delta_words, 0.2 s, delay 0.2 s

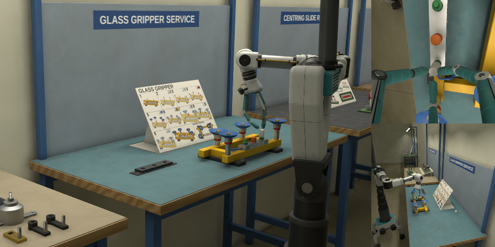R 328 491 2267, 26 96 -5, -31 14 94, 21, tips 0 -18 199, 14 8 199, -14 9 199. Base. Camera 618, 0 21 98, 100 -2 0

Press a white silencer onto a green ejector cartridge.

R right 5 down 3 near 1 tipaway 3 tipleft 15 close 14t500508501i493496500m506496500 B500500500
